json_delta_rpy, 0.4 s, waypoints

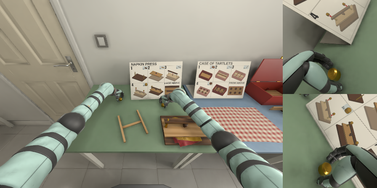R 648 -169 16, 0 0 -100, 93 38 0, 46, tips 13 10 104, 20 69 105, 6 69 105. L 711 178 16, 0 0 -100, -93 38 0, 46, tips 12 -10 105, 20 -69 105, 6 -69 105. Base. Head 0 34. Camera 152 0 571, 74 0 -67, 0 -100 0

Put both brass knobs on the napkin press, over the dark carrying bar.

{"right": {"position": {"x": -0.1, "y": -0.3, "z": 0.4}, "grip": 0.43, "thumb": {"thumb_x": 0.0, "thumb_y": 6.0, "thumb_z": 0.0}, "index": {"index_x": 0.0, "index_y": -5.0, "index_z": 0.0}, "middle": {"middle_x": 0.0, "middle_y": -5.0, "middle_z": 0.0}}, "left": {"position": {"x": -0.7, "y": 0.0, "z": 0.1}, "grip": 0.43, "thumb": {"thumb_x": 0.0, "thumb_y": -6.0, "thumb_z": 0.0}, "index": {"index_x": 0.0, "index_y": 5.0, "index_z": 0.0}, "middle": {"middle_x": 0.0, "middle_y": 5.0, "middle_z": 0.0}}, "head": {"pan": 0.0, "tilt": -0.2}}
